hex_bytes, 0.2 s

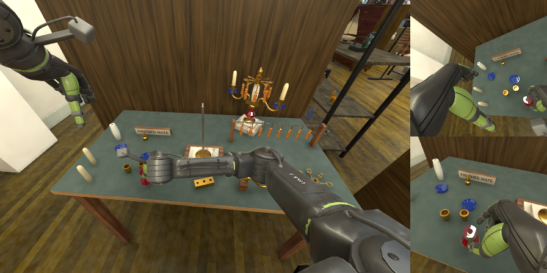R -220 485 365, -53 85 5, 10 0 100, 24, tips 15 19 124, 15 74 125, 6 43 74, -10 41 66, -21 39 60. L -297 202 341, 0 100 0, 33 0 -94, 96, tips 15 12 123, 21 -106 124, 4 -106 125, -13 -107 122, -28 -104 102. Base. Head -19 41. Camera 572, 0 65 76, 100 0 0

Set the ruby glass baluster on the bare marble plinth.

8138018CD800800800BF28008008008008008008008008008008008008008008007F97FE802800800800000800800800800800800800800800800800800800800800800800800800800
